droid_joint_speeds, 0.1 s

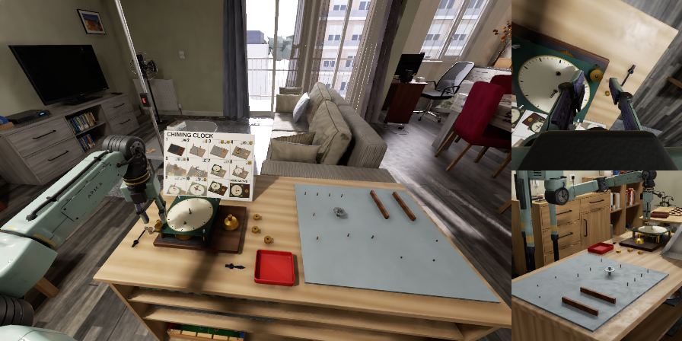R joints -71 95 79 89 -95 -101 156, 721 241 131, 0 -1 -100, -9 100 -1, 42. Torso joints 580. Base. Camera 243 -14 599, 82 -13 -56, -16 -99 0

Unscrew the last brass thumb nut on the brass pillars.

[0.00, 0.00, 0.00, 0.00, 0.00, 0.00, 0.00, 0.65, 0.000, 0.000, 0.000, 0.00]
